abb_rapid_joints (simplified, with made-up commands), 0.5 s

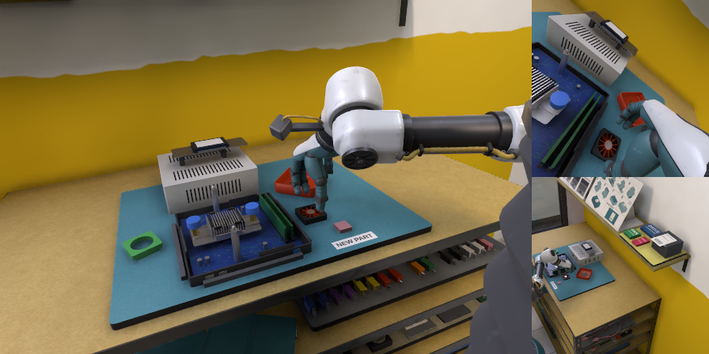R joints -20 28 113 -8 -76 69, 322 -424 58, 0 0 -100, 58 -82 0, 59, tips 14 10 124, 24 84 125, 6 83 125, -10 41 65, -21 39 59. Torso joints 455. Base. Camera 233 118 356, 28 -86 -42, -96 -27 -7
MoveAbsJ [-19.7,28.1,113.0,-8.2,-76.0,69.4], v10, fine, tool0;
g_MoveTo 58.7;
Set_thumb [14.5,9.8,124.1];
Set_index [24.1,83.8,125.1];
Set_middle [6.2,83.3,125.2];
Set_ring [-10.1,40.6,65.5];
Set_little [-21.1,39.2,59.3];
Set_torso [454.7];
Set_base [0.0,0.0,0.0];

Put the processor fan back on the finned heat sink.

MoveAbsJ [-19.3,25.8,109.3,-9.9,-72.3,68.5], v40, fine, tool0;
g_MoveTo 59.2;
Set_thumb [14.6,9.8,124.2];
Set_index [24.0,84.1,125.1];
Set_middle [5.6,83.5,125.2];
Set_ring [-10.2,40.6,65.3];
Set_little [-21.5,39.2,58.6];
Set_base [-0.1,0.0,0.0];
